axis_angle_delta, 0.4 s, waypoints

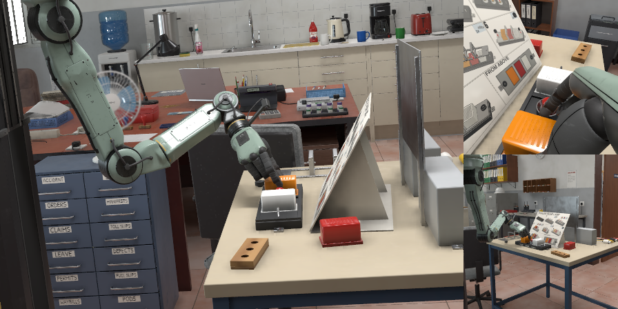R 601 101 70, 52 -1 -85, -2 -100 0, 40, tips 20 15 149, 19 96 150, 8 53 77, -13 51 69. Base. Camera 656 -1916 557, -8 98 -20, 99 7 -9

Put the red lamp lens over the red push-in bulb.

position: 0.2 -0.8 6.0; gripper: 6.4; thumb: 0.0 -1.7 0.0; index: 0.0 1.8 0.0; middle: 0.0 -0.1 1.1; ring: 0.0 -0.2 1.0
base: 0.0 0.0 0.0
